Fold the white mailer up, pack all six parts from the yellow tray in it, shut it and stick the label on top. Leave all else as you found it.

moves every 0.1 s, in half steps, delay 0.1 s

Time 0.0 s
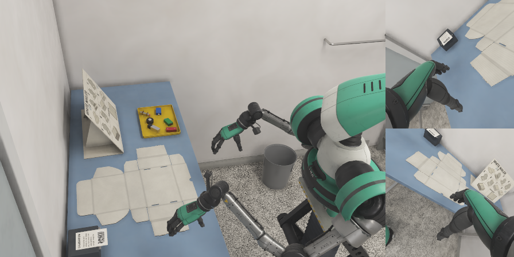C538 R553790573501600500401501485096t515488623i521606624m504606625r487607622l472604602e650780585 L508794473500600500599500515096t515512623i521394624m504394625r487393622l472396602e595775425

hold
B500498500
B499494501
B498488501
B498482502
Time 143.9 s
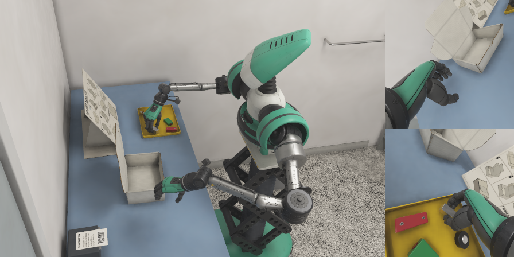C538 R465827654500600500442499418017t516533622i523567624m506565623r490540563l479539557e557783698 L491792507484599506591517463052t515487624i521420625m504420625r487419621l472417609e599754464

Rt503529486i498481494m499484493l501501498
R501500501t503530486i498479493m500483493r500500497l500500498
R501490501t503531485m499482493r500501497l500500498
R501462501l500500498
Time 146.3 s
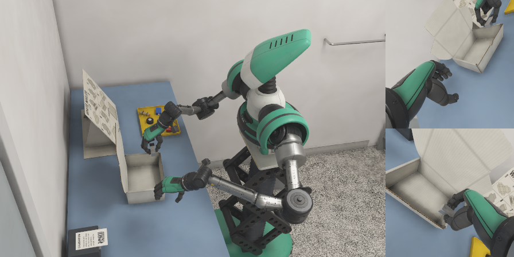C538 R469803580508600501403508476016t516533622i523565625m506563624r490542556l478542551e526791651 L491792507484599506591517463052t515487624i521420625m504420625r487419621l472417609e599754464

R493586490504504479500e494494494
R499586507500500489500e509506514
R501574507e516516513
R500554503
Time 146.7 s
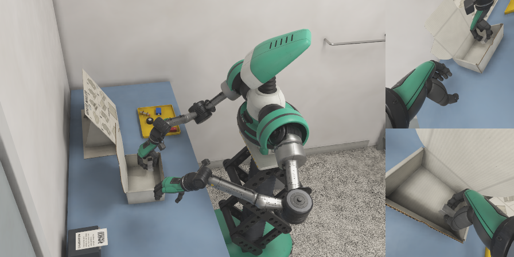C538 R467818573524597505404524484016t516533622i523565624m506563624r490542556l478542551e524790644 L491792507484599506591517463052t515487624i521420625m504420625r487419621l472417609e599754464

R499530501
R500512503
R500502503
hold
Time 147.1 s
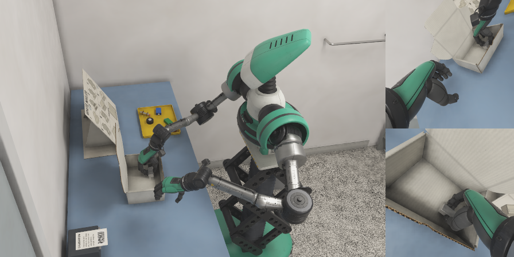C538 R467826573524597504404524483016t516533622i523564624m506563624r490542556l478542551e526792645 L491792507484599506591517463052t515487624i521420625m504420625r487419621l472417609e599754464

hold
Rt501517494i499490498m499491497
Rt501500500i500499500m500499500
Rt500499500i500501500m500501500
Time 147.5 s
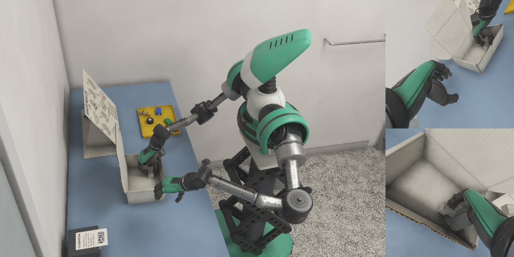C538 R467826574524597504404524483017t516533623i523565625m506564625r490542556l478542551e526792645 L491792507484599506591517463052t515487624i521420625m504420625r487419621l472417609e599754464

Rt500499500i500502500m500502500
Rt500499499i500502499m500502499
Rt500498500i500503500m500502500
Rm500502500
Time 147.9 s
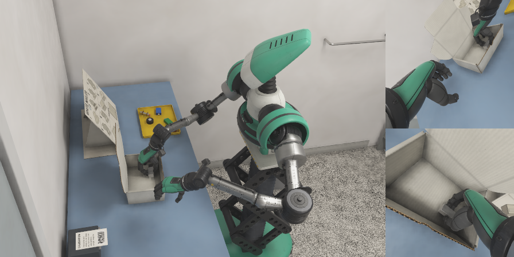C538 R467826574524597504404524483021t516530623i523567625m506566625r490542556l478542551e526792645 L491792507484599506591517463052t515487624i521420625m504420625r487419621l472417609e599754464

Rt500499500i500501500m500501500
R500484500i500499500
R500452500t500499500i500499500r500500501l500500501
R501418499500500506500t500497501m500501501r500500503l500499504
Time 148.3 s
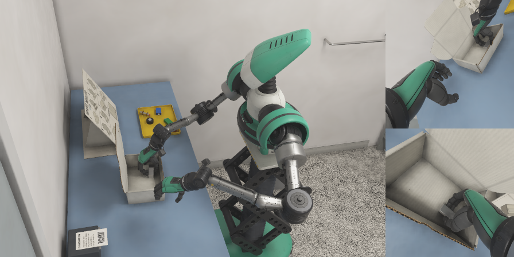C538 R467824574524597504404524483024t516528623i523568625m506567624r490542556l478542551e525791645 L491792507484599506591517463052t515487624i521420625m504420625r487419621l472417609e599754464

R504392501497502517500t499497501i501500500r500499504l500499503
R514398531499518527500t499497501r500498507l501498505
R531428585501544530500i501501501m500501500r500499505l501500503
R544464609501556524500r500500504l500500503
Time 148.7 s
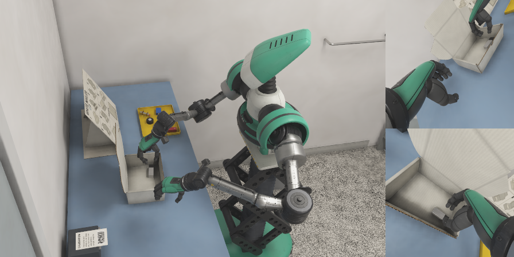C538 R468806575513599502402513488028t515526624i524568625m506568625r490541561l478540555e523789646 L491792507484599506591517463052t515487624i521420625m504420625r487419621l472417609e599754464

R544486595500550514500i500501500r500500502l500500502e533518555
R543496571500542506500r500500502e509494557
R543498556500536503500e459424595
R551502568501540501500r500500501l501500501e428348629
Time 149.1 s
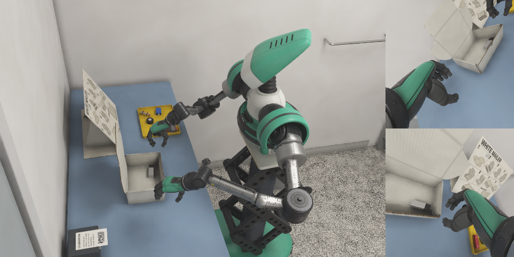C538 R476800594500600499403500523029t515525624i524569625m506569625r490540565l478540558e529792659 L491792507484599506591517463052t515487624i521420625m504420625r487419621l472417609e599754464

R564508595503552497500e439316626
R562516619500564494500e478342599
R540522630500574494500l500499501e511392579
R512528636500580494500e531432568
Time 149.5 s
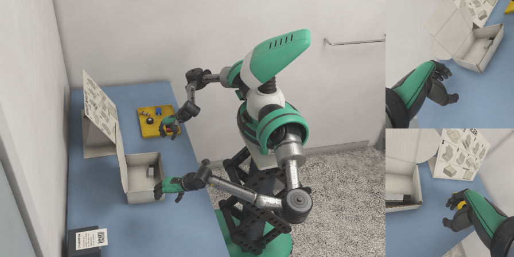C538 R487802612498600500416498554030t515525624i524569625m506569625r490540566l479540559e518761683 L491792507484599506591517463052t515487624i521420625m504420625r487419621l472417609e599754464

R490534640499582496500e544464558
R481540641500584497500e548482554
R476540643500584497500e545490542
R482530617501568499500e535490532
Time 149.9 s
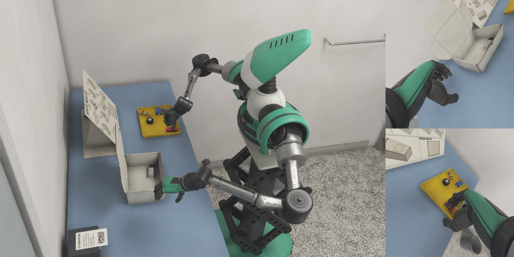C538 R487808640499600499459500591030t515525624i524569625m506569625r490540566l478539560e526751696 L491792507484599506591517463052t515487624i521420625m504420625r487419621l472417609e599754464

R492516565501538499500
hold
hold
hold
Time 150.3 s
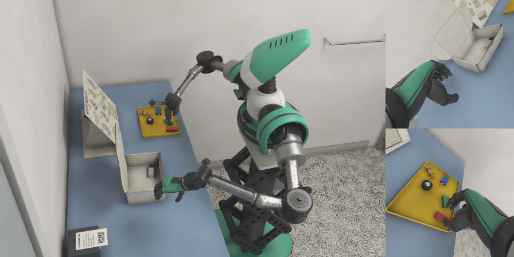C538 R484812656500600500490500599030t515525624i524569625m506569625r490540566l478539560e531750700 L491792507484599506591517463052t515487624i521420625m504420625r487419621l472417609e599754464

hold
R503540500
R506578500
R506578500
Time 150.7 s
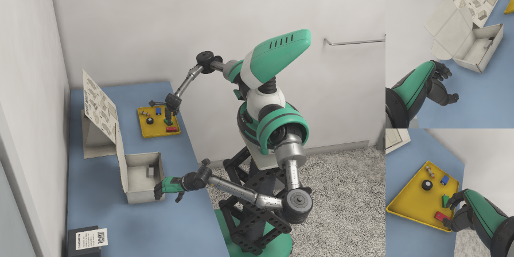C538 R484815655500600500489500599030t515525624i524569625m506569625r490540566l478539560e531751700 L491792507484599506591517463052t515487624i521420625m504420625r487419621l472417609e599754464

R503552500t500502500i500498500m500498500
R500526500t500504500i500496500m500496500
R500512500
Rt501506499m500497499l501500499
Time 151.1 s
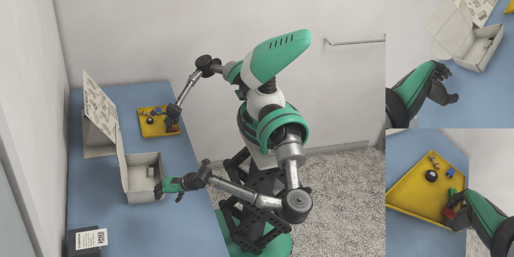C538 R485827655500600500489500599027t515526624i524568625m506567625r490540566l478539560e530755698 L491792507484599506591517463052t515487624i521420625m504420625r487419621l472417609e599754464

Rt502522493i499490497m500490496r500500498l501501498
Rt504536485i498483494m499484493r500500497l501500497
Rt504536483i497481493m499482492l501500497
Rm499482492r500500497l501500497
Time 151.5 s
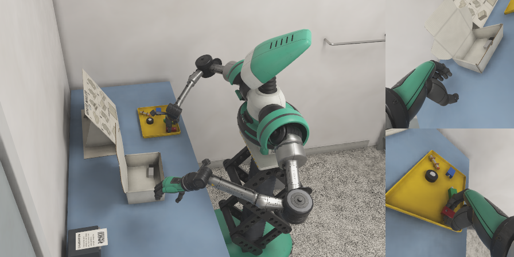C538 R485827655500600500490500599019t515531623i524565624m506564624r490540564l479539558e530755698 L491792507484599506591517463052t515487624i521420625m504420625r487419621l472417609e599754464

R501502499i497481493m499481491r500500497
R503492500l500500498
R501464501r500500497l500500498
R499424501
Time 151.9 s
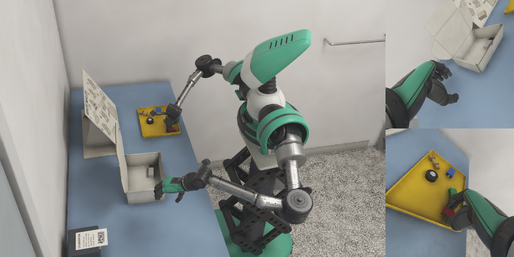C538 R485826655500600500489500599018t515532623i523565624m505564624r490540561l479539555e530755699 L491792507484599506591517463052t515487624i521420625m504420625r487419621l472417609e599754464

R501422499t505535483r500501497l500501498
R503458500
R500490500
Rt504535483m501482492r500501499l500501499
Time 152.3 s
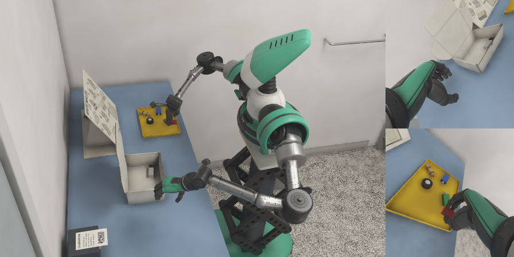C538 R485814655500600500489500599018t515532623i523565624m504564624r490541558l479540552e532751700 L491792507484598506591517463052t515487624i521420625m504420625r487419621l472417609e599754464

hold
hold
R510482448500468500500r500501499l500501499e483498486
R518466394500438500500e465500470
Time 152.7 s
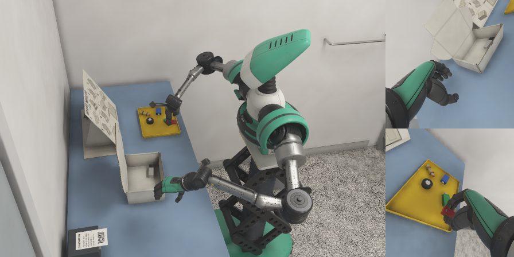C538 R485814655500600500489500599018t515532623i523565624m507564624r490541557l478541552e531751700 L491792507484599506591517463052t515487624i521420625m504420625r487419621l472417609e599754464

R521456366500424500500
R521458366500422500500
R518460368500422500500e449502446
R510464371500424500500e445480439
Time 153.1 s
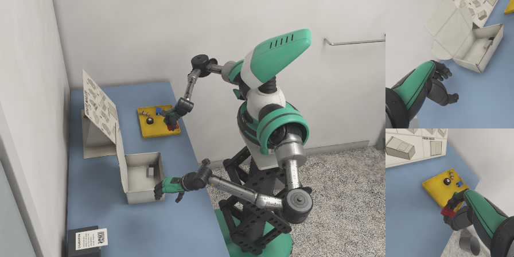C538 R489806631500600500444500583018t515532623i523565624m507564624r490542556l478542551e523752692 L491792507484599506591517463052t515487624i521420625m504420625r487419621l472417609e599754464

R477474378500432500500e448474436
R442484383500438500500e455480438
R425494386499440499500e463490441
R418496387499440501500e469492441
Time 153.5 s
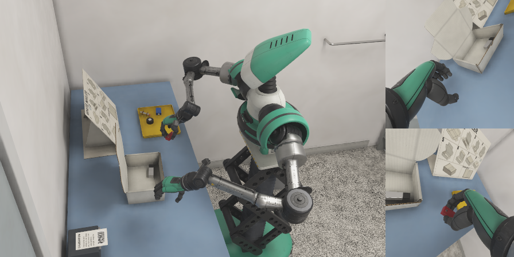C538 R483801603501600502409500540018t515532623i523565624m507564624r490542556l478542551e510748675 L491792507484599506591517463052t515487624i521420625m504420625r487419621l472417609e599754464

R411500397497444508500e477504449
R402510408497446514500e483510455
R395520418497448520500e487512459
R397526428499452524500e490510462
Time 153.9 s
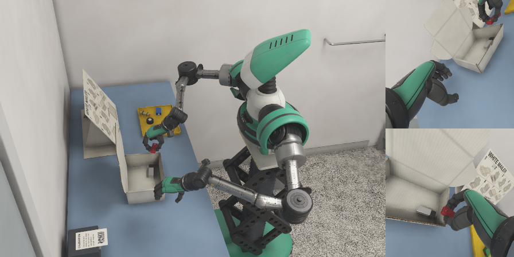C538 R467802583497600501400497506018t515532623i523564624m507564624r490542556l478542551e507748667 L491792507484599506591517463052t515487624i521420625m504420625r487419621l472417609e599754464

R435552455506470528500
R476576482511488531500
R499588499507498521500
R500582503t503535484i498482494m498481491r499501499e506536486
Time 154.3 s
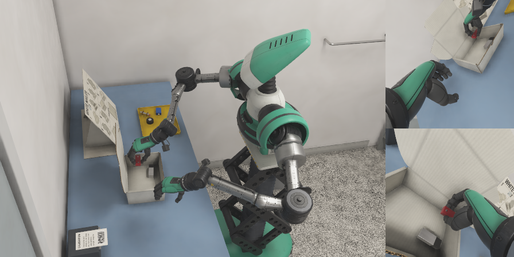C538 R453812573479598503404480481018t515532623i523564624m507564625r490542556l478542551e505753659 L491792507484599506591517463052t515487624i521420625m504420625r487419621l472417609e599754464

R499564504500502503500
R500542503
R501520501
R499506501
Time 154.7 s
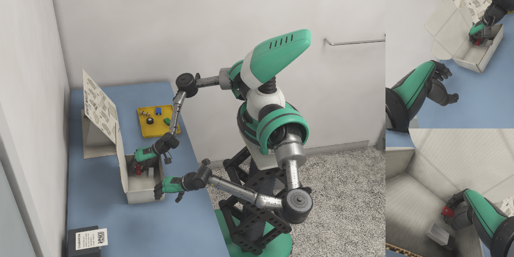C538 R453825573475597505405476482018t514531623i523564625m506564624r490543556l478542551e506759656 L491792507484599506591517463052t515487624i521420625m504420625r487419621l472417609e599754464

hold
R501500501
hold
R500502500
